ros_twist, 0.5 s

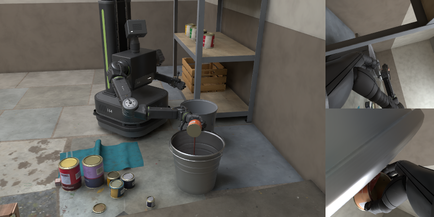R 706 -300 323, 40 -90 16, 92 40 -5, 62, tips 15 4 104, 18 79 105, 2 80 105, -11 76 102, -23 73 92. L 242 230 323, 12 -89 44, -98 -3 21, 81, tips 13 10 103, 18 -89 104, 3 -89 105, -11 -90 102, -24 -88 86. Camera 1400 -1494 1047, -55 73 -41, 80 60 0

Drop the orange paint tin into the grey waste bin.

right_twist: {linear: {x: -0.018, y: 0.011, z: 0.028}, angular: {x: -0.66, y: -0.02, z: 0.13}}
right_gripper: {position: 0.047}
right_thumb: {thumb_x: 0.001, thumb_y: 0.016, thumb_z: -0.006}
right_index: {index_x: 0.000, index_y: -0.009, index_z: -0.002}
right_middle: {middle_x: 0.001, middle_y: -0.003, middle_z: -0.001}
right_ring: {ring_x: 0.000, ring_y: 0.000, ring_z: 0.000}
right_little: {little_x: 0.000, little_y: 0.000, little_z: 0.000}
left_twist: {linear: {x: 0.000, y: 0.000, z: 0.000}, angular: {x: 0.00, y: 0.00, z: 0.00}}
left_gripper: {position: 0.081}
left_thumb: {thumb_x: 0.000, thumb_y: 0.000, thumb_z: 0.000}
left_index: {index_x: 0.000, index_y: 0.000, index_z: 0.000}
left_middle: {middle_x: 0.000, middle_y: 0.000, middle_z: 0.000}
left_ring: {ring_x: 0.000, ring_y: 0.000, ring_z: 0.000}
left_little: {little_x: 0.000, little_y: 0.000, little_z: 0.000}
